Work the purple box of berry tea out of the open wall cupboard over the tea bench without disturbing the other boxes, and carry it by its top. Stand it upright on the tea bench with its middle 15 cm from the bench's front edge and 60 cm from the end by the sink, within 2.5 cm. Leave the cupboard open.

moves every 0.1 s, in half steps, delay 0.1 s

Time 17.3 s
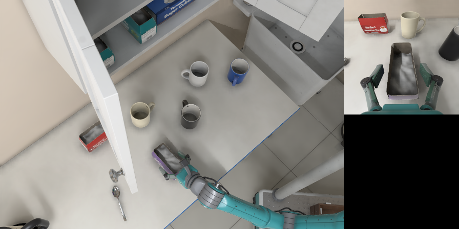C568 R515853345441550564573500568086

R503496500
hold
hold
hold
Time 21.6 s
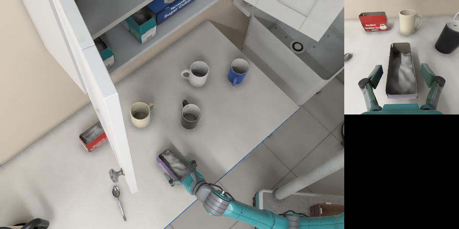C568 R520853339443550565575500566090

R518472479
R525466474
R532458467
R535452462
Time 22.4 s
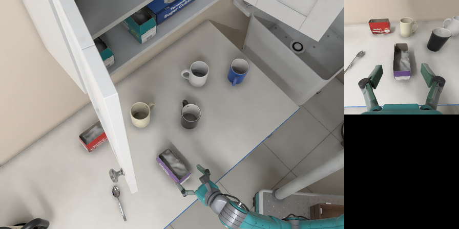C568 R531838327442550565575500567090

R510486490
hold
hold
hold
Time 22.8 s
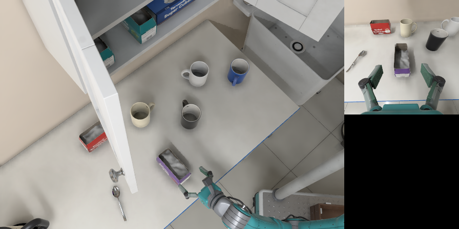C568 R533836325442550565575500566090

hold
hold
hold
hold
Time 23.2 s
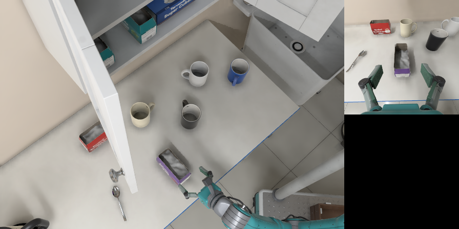C568 R533836325442550565575500566090

hold
hold
hold
hold
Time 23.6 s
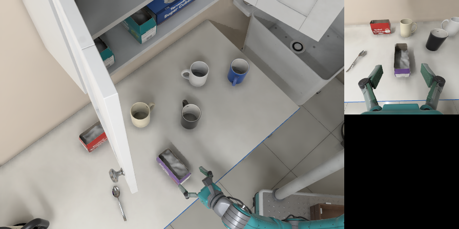C568 R533836325442550565575500566090

done
